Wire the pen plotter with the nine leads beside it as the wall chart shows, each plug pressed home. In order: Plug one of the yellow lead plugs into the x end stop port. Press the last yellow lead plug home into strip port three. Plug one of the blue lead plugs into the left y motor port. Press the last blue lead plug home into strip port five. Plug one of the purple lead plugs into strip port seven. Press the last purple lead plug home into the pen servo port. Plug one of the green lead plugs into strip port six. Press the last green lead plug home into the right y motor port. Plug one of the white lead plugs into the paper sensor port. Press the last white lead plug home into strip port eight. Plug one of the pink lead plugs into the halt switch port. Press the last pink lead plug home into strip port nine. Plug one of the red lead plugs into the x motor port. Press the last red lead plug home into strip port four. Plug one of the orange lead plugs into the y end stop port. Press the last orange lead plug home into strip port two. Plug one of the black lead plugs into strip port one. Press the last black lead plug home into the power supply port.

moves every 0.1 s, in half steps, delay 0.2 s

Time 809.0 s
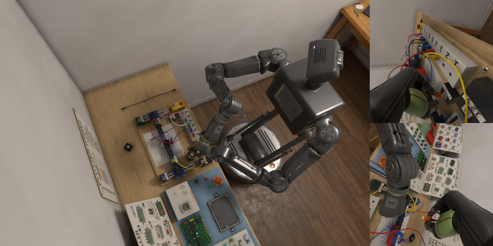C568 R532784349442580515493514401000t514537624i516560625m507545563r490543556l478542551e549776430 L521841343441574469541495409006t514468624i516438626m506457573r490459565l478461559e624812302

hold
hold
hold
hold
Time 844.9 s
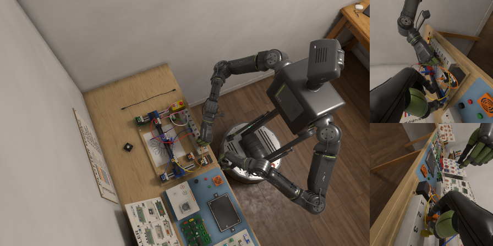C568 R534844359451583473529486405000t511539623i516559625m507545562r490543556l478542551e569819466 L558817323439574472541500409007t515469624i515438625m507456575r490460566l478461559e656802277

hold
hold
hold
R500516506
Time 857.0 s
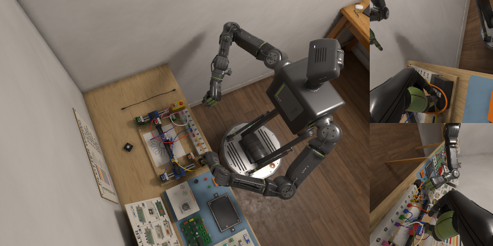C568 R539806403439574473541500409007t515531624i516562625m506544574r490540566l479539560e577785506 L540844334454588509481501402000t515459624i517447626m507456568r490459561l479460555e627806294

L481502507m500500498r500499498l500500498
L487502504m500500497
Lt501492497m500499498r499499498l500499498
L504500499i500507497m500499498
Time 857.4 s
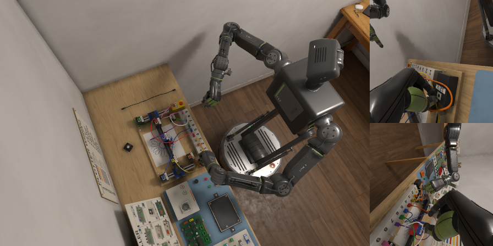C568 R539806403439574473541500409007t515531624i516562625m506544574r490540566l479539560e577786506 L535843336454588509481501402000t515459624i517448625m507456567r490458560l479459554e623805297

L510494497i500507498r500500499
L519480495t501492498r500500499
L528460494
L534452495i501507497e521484471
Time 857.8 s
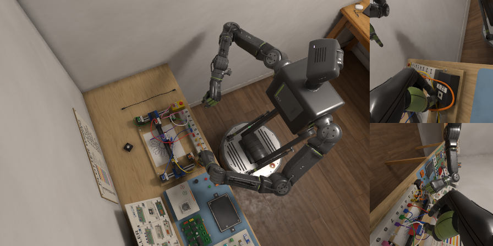C568 R539806403439574473541500409007t515531624i516562625m506544574r490540566l479539560e577786506 L535844336454588509481500402000t515458624i517448625m507455565r490458558l478459553e623804297

L536456494t501491497i501508497
L528470496
L516486498t501494498i501505498
Lt501495498i501504498m500501502r500500501l501501501
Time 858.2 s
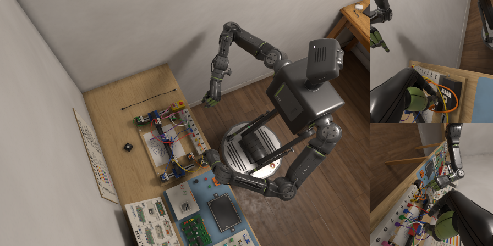C568 R539806403439574473541500409007t515531624i516562625m506544574r490540566l479539560e577785507 L541835335454588509481500402000t514458625i516448626m507455564r490458558l478459552e627802291

Lt501496498r500501502
Li501504499m500501503l501501502
L506488498
L514474498r500500501l500500501
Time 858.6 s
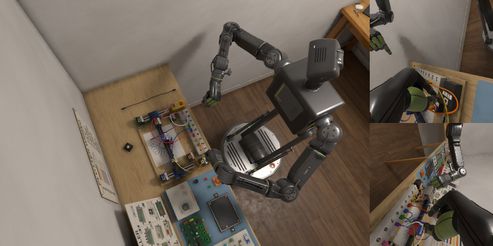C568 R539806403439574473541500409007t515531624i516562625m506544574r490540566l479539560e577785506 L543834335454588509481500402000t514458624i517447625m507456566r490458558l479459553e629802290

L522456496
L526444495
L525432493
L526420495
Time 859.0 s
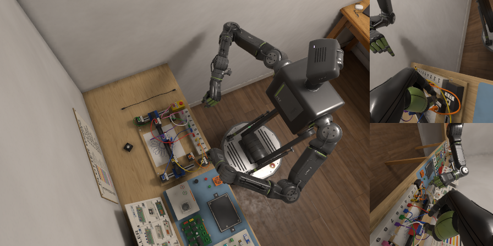C568 R539806403439574473541500409007t515531624i516562625m506544574r490540566l479539560e577785506 L545829334454588509481500402000t514458624i517447626m507456568r490459560l478460554e630800289

L520414497501500504500
L512418497501500512500t501496499
L508438498503500520500e514484484
L508464498505500526500i501503499
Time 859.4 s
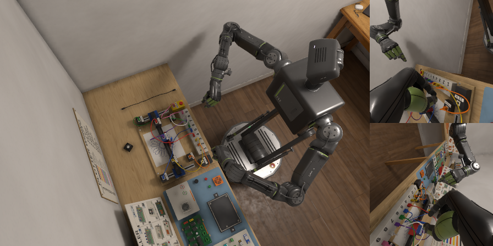C568 R539806403439574473541500409007t515531624i516562625m506544574r490540566l479539560e577785506 L550813333453588509482500402000t514458624i517447626m507456568r490459560l478460555e631795285

L506484498507500525500
L506494498506500521500
L504498499502500514500
hold
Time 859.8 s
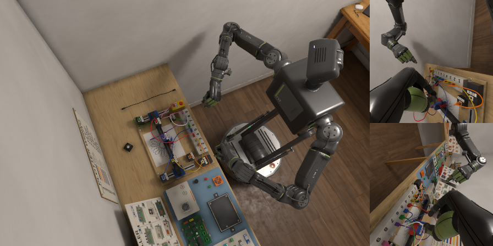C568 R539806403439574473541500409007t515531624i516562625m506544574r490540566l479539560e577786506 L550804333439579511482500402000t515458624i517447626m507456568r490459560l478460555e636794282

L502500501501500502500
hold
hold
hold
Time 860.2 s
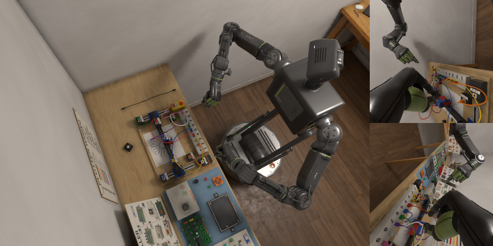C568 R539806402439574473541500409007t515531624i516562625m506544574r490540566l479539560e577786506 L550803333434574512482500402000t515458624i518447626m507456568r490459560l478460555e638796281

Lt500497498i500503499
Lt500503500i499495501m500500501
L502498499t499521503i497476503m500500502r500500501l501500501
Lt499533503i498460501m500500504r500501503
Lt501545500i499458498m500500505r500501505l501501503
Lt501538496m499500505r500501505l501502503
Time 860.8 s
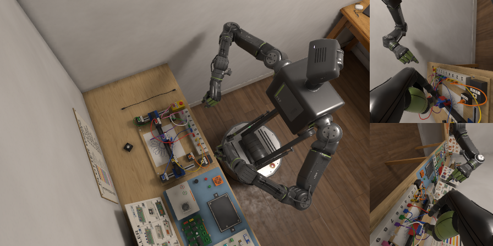C568 R539806402439574473541500409007t515531624i516562625m506544574r490540566l479539560e577786506 L550804333434574512482500402000t514462625i517440627m507456568r490459560l478460555e638796281

Li500482496r500501503
Lt500512497l500500502
Li500495498r500500501
Lt500501500i500498499
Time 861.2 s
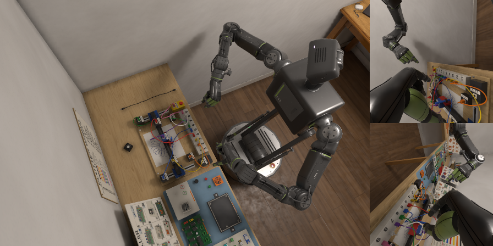C568 R539806402439574473541500409007t515531624i516562625m506544574r490540566l479539560e577786506 L550804333434574512482500402066t515509624i515398625m506457574r490460566l479462558e638796281

hold
L502496499t501494502i500505501
L502490499t501488502i500512501
L504484499t500489501
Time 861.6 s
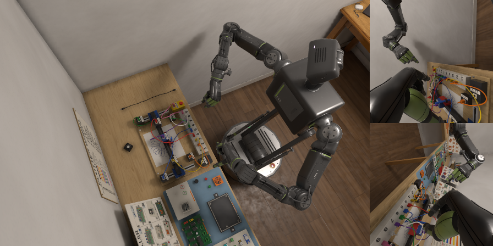C568 R539806402439574473541500409007t515531624i516562625m506544574r490540566l479539560e577786506 L550804333434574512482500402071t515513623i515397625m506456575r490460566l479461559e638796281

L504488499t500488500
L502494499t500491496i500507491
Lt500490490i500510485
Lt501488483i501511483
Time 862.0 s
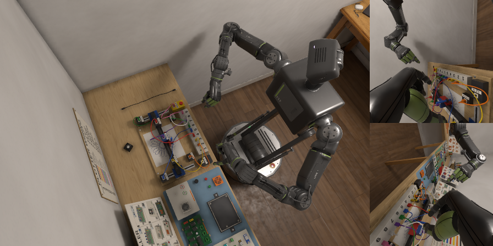C568 R539806402439574473541500409007t515531624i516562625m506544574r490540566l479539560e577786506 L550802333434574512482500402052t515500625i515410626m506456575r490460566l479461559e638795281

Lt500491486i501509489
Lt501489490i501510495
Lt501489496i501510499
Lt501490499i501505500 B500500499
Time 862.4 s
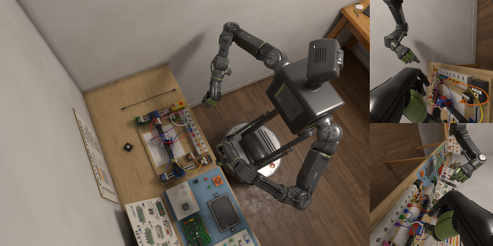C568 R539806402439574473541500409007t515531624i516562625m506544574r490540566l479539560e577786506 L550802333434574512482500402031t516486610i516423609m506456575r490460566l479461559e638795281

Lt501491500i501505500 B503501493
Lt499502500i500501499r500500499 B507502482
Lt499503499i500504498m501500497r500500497l500500498 B511504469
L499500498t500501500i500502500m501500500r500500499l500500501 B515505457
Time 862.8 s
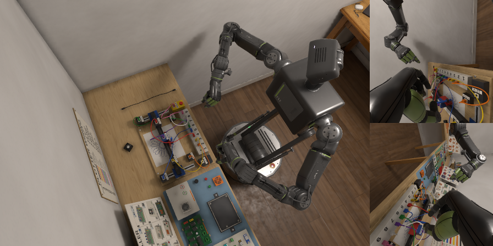C568 R539806403439574473540500408007t515531624i516562625m506544574r490540566l479539560e578786507 L550801334434574513481500402015t517474607i517431608m506456575r490460566l479461559e637795281

Lt501497500r500500501l500500501 B519506447
Lt501496500i500501501 B522506438
Lt500499500r500500501 B524506431
Lt500498499i500503499m500500498r500500498l500500498 B526507426
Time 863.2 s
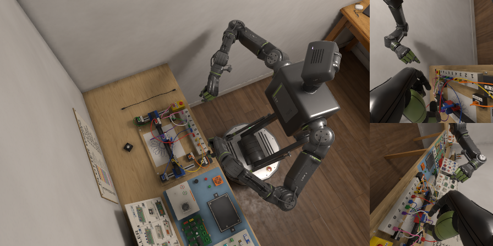C568 R535806413436574481529500404007t515531624i516562625m506544574r490540566l479539560e586786511 L538801343436574520469500405014t517475607i517434607m507457574r490460565l479461559e618795280

Lt500499500i500501500m499500500r499500500l501500500 B528508424
Lt500498499i500502499m499500499r500500499l500500499 B528508422
Lt500499500i500499500m500500501r500500501l500500501 B527507423
Lm500500501 B526507426
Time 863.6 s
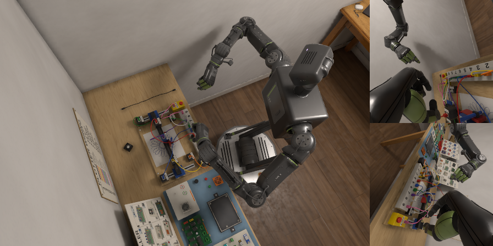C568 R532806432433574495508500400007t515531624i516562625m506544574r490540566l479539560e602786517 L519802364442574534450500414011t517472606i518436607m507457573r490460565l479461559e584795285

Lt500500501 B525507432
B522506439
B519505447
B515504457
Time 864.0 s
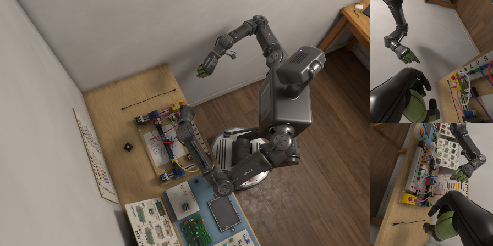C568 R532806452434574510486500401007t515531624i516562625m506544574r490540566l479539560e620785520 L504802388451574546432500427010t517471606i518435607m506457574r490460566l478461560e551795297

B511504468
B507502480
hold
hold
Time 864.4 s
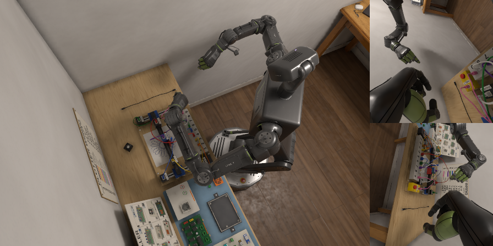C568 R535806464436574519472500404007t515531624i516562625m506544574r490540566l479539560e631785520 L498802404458574552423500437010t517471607i518435607m506457574r490460566l478461560e532795308

hold
hold
hold
L500500500t500499500
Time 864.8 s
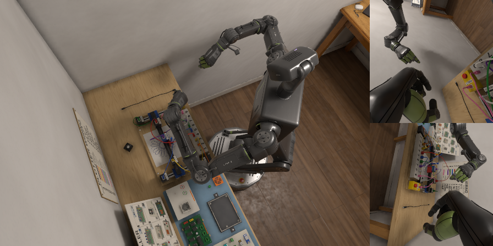C568 R535806466436574520471500404007t515531624i516562625m506544574r490540566l479539560e632785520 L499801406458574552422500438010t517471607i518435607m506457574r490460566l478461560e530795309

L501504506495494497500t500498499i500501500
L501508513493486493500t501495498i501504499m500500498r500499498l501500498
L500512522489480491500t500498499i500501500m500500499r500499500l501500500
L498516528486476486500t500501501i500500501m500500501r500500501
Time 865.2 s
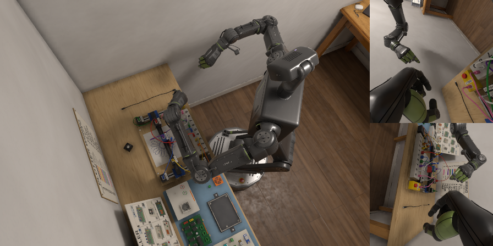C568 R535806466436574520471500404007t515531624i516562625m506544574r490540566l479539560e632786519 L498802407458575551423500436009t517471607i518435607m506457574r490460566l478461560e530795310

L499520533483472482500t500502501m500500501r500500501l500500501
L497524537483468479500
L496528543482464476500
L494530544483460474500
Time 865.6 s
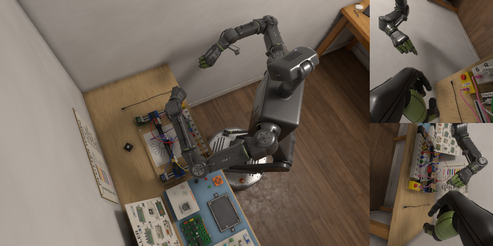C568 R535806466436574520471500404007t515531624i516562625m506544574r490540566l479539560e632786519 L498806412459584535435500424008t517469606i518436608m506457574r490460566l479461560e527793316

L493532546486458471500
L493532546488458468500
L493532546489458466500
L492532545491458467500
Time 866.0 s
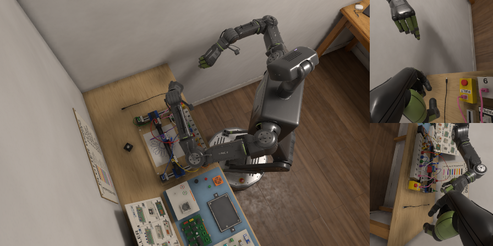C568 R535806466436574520471500404007t515531624i516562625m506544574r490540566l479539560e632786519 L496814421470594513460500409008t518470606i518436608m506457574r490459566l479461560e524792328

L490534544495458468500
L489536541499458466500
L491536539502458465500
L491536539503458466500
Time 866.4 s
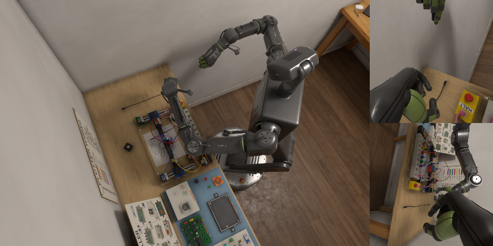C568 R535806466436574520471500404007t515531624i516562625m506544574r490540566l479539560e632786519 L495821431493600500490500401008t518470606i518436608m506457574r490459566l479461560e524792341

L492544538504460469500
L491552535507460471500
L493560529508466474500
L494566523509472479500
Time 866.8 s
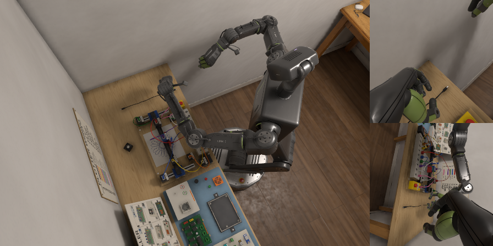C568 R535806466436574520471500404007t515531624i516562625m506544574r490540566l479539560e632786519 L493830440518598504521500402008t518470606i518436608m506457574r490459566l479461560e527795351

L497566515507480486500
L500562507506488492500e514520514
L502552504502494497500
L501540498
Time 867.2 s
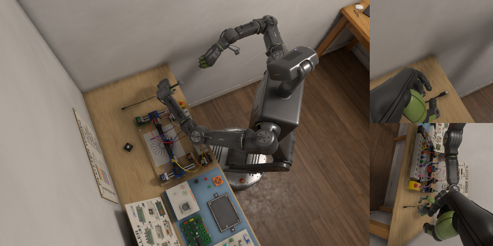C568 R535806466436574520471500404007t515531624i516562625m506544574r490540566l479539560e632786519 L492844446533594514541500409008t518470606i518436608m506457574r490459566l479461560e531802356

L501522498
hold
hold
hold
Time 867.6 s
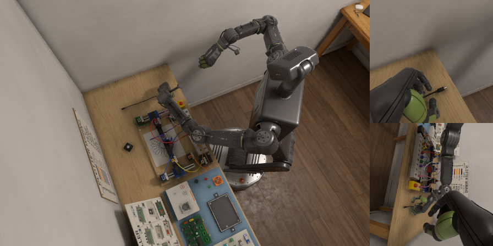C568 R535806466436574519471500404007t515531624i516562625m506544574r490540566l479539560e632785519 L492854447534593516544499410008t518470606i518436608m506457574r490459566l479461560e533804358

hold
hold
L502496497
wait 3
L506500502
L511504509
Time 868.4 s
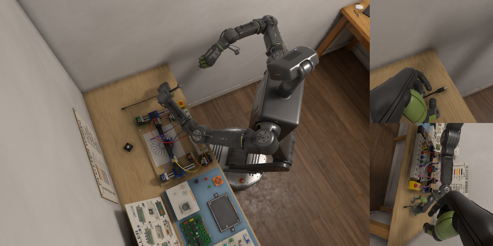C568 R535806466436574520471500404007t515531624i516562625m506544574r490540566l479539560e632785519 L492853447534593516543500410008t518470606i518436608m506457574r490459566l479461560e533804358

L514510514
L515512517
L516516516500502500500
L517516514503502499500
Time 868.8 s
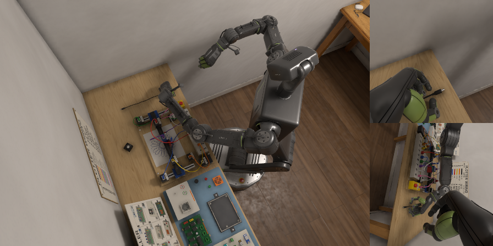C568 R535806466436574519471500404007t515531624i516562625m506544574r490540566l479539560e632785519 L494855450534593516543500410008t518470606i518436608m506457574r490459566l479461560e533805360

L513516509e503500509
L509512504e499496504
L504504498
L502500497
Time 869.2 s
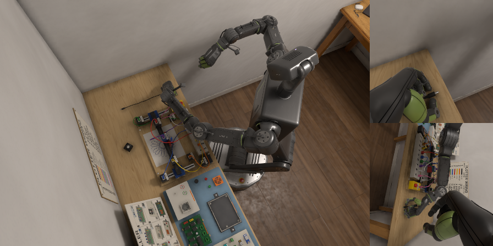C568 R535806466436574520471500404007t515531624i516562625m506544574r490540566l479539560e632786519 L497859453534593516542500409008t518470606i518436608m506457574r490459566l479461560e535806363

hold
hold
L503504499i499500500
L503508499
L501510498e498492511
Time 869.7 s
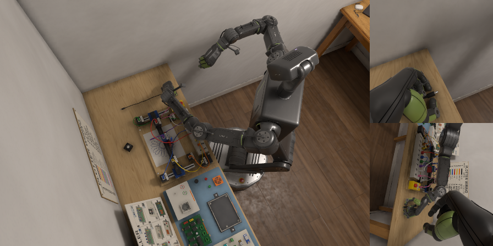C568 R535806466436574520471500404007t515531624i516562625m506544574r490540566l479539560e632786519 L497859453534593517543501410008t518470606i518436608m506457574r490459566l479461560e535805363

L500514500497500501500t499501501
hold
Li499498501
Lt498501502i499497501
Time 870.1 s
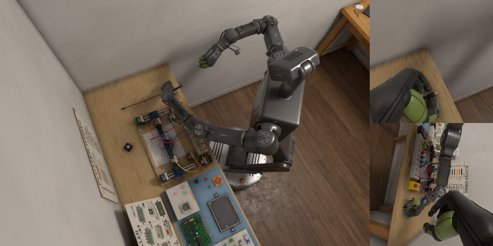C568 R535806466436574520471500404007t515531624i516562625m506544574r490540566l479539560e632786519 L497860454534593516543500409007t519470605i518438607m506457574r490459566l479461560e534804364

Li499496502
hold
L502508497t497501502
L502504497t498496502i500502502
Lt499495501i500504501
hold
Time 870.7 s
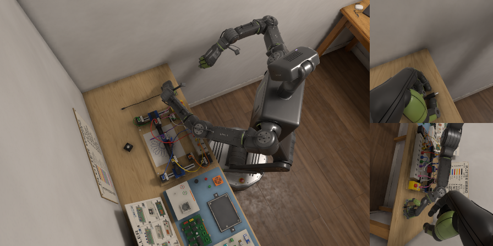C568 R535806466436574520471500404007t515531624i516562625m506544574r490540566l479539560e632786519 L497859454534593516543500410008t518470606i518437607m506457574r490459566l479461560e534803365

Li501505500
Lt499498500i500505500
Li500505500
Lt499503500i500505500
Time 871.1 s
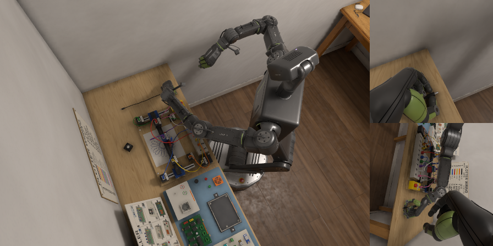C568 R535806466436574519471500404007t515531624i516562625m506544574r490540566l479539560e632786519 L497859454534593516543500409002t518466607i518441608m506457574r490459566l479461560e534803365

Lt499501499i500501499
Lt500498498i501502498m500500498r500500498l500500498
Lm500500497r500500497
Lt500496499i500502499m500500497l501500497
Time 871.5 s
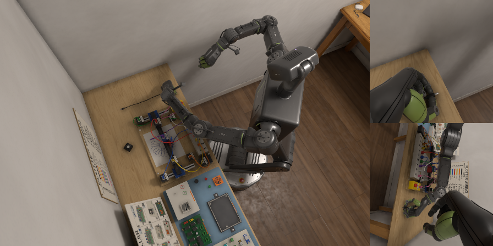C568 R535806466436574519471500404007t515531624i516562625m506544574r490540566l479539560e632786519 L497859454534593516542500409001t518466606i519445607m506457574r490459566l479461560e534803365

Lm500500497r500500497
Li500503500m500500497r500500497l501499497
hold
Lm500500497r500500497l500500498
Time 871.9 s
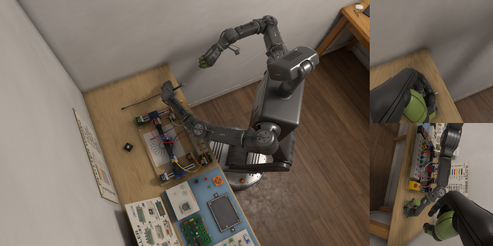C568 R535806466436574520471500404007t515531624i516562625m506544574r490540566l479539560e632786519 L497860454534593516542500409000t518465605i519444606m506457570r490460562l479461557e534804364

Lm500500497l500500498
L503498495e495494497
L503492495t500497499m500499498r500499498l500499498
L502484494
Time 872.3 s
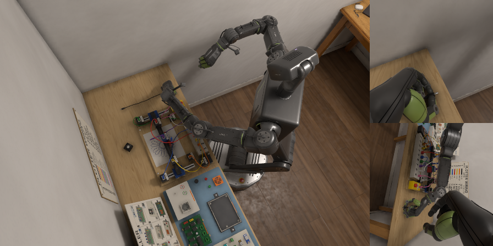C568 R535806466436574520471500404007t515531624i516562625m506544574r490540566l479539560e632786519 L497860454534593516543500409000t518465605i519445607m506457567r490460559l479460554e534804364

L502478497m500499499l500499499
L502478497t500498500r499499500
L502480497m500500501r499499501l500500501
L502486497m500501502r500500502l500501502
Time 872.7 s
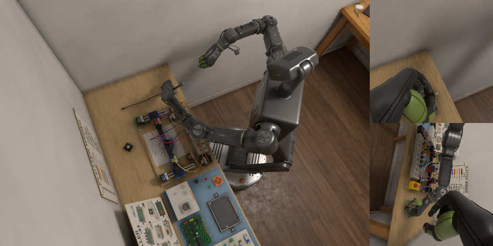C568 R535806466436574519471500404007t515531624i516562625m506544574r490540566l479539560e632786519 L497857454534593516543500409000t518465606i519445608m506456565r490459558l479459552e533802362

Lr500500502
L501496498
hold
hold
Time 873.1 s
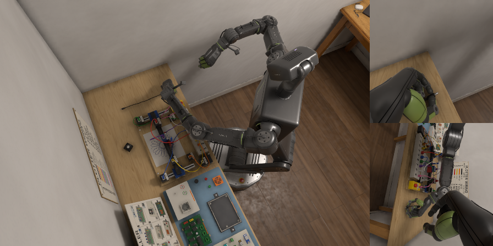C568 R535806466436574520471500404007t515531624i516562625m506544574r490540566l479539560e632786519 L497855453534593515543500410000t518465606i519445608m506456567r490459560l478460554e532801361

hold
hold
hold
hold
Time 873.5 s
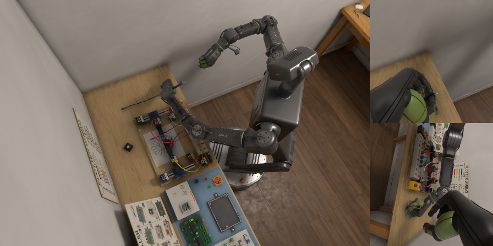C568 R535806466436574520471500404007t515531624i516562625m506544574r490540566l479539560e632786519 L497855454534593516543500410000t518465606i519445608m506457567r490458560l478460554e532801362

hold
hold
hold
L502482497
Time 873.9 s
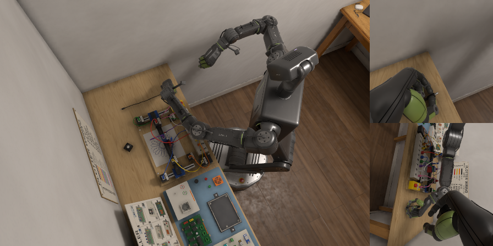C568 R535806466436574520471500404007t515531624i516562625m506544574r490540566l479539560e632786519 L497855454534593516543500410000t518465606i519445608m506457567r490458560l478460554e532801362

L499466497
L494452494499500504500
L491446492496500509500
L483440489494500513500
